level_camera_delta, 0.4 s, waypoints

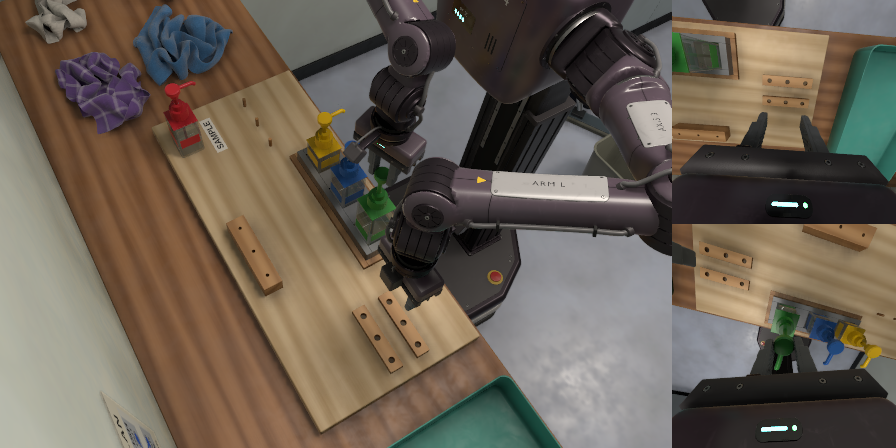R 112 892 587, -1 100 0, -77 0 63, 28. L 141 942 388, 0 100 1, 50 1 -87, 47. Base. Camera 1168, 3 88 48, 100 -3 0

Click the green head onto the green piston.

R500500500500500500490 L500501498499499500500 B500500500
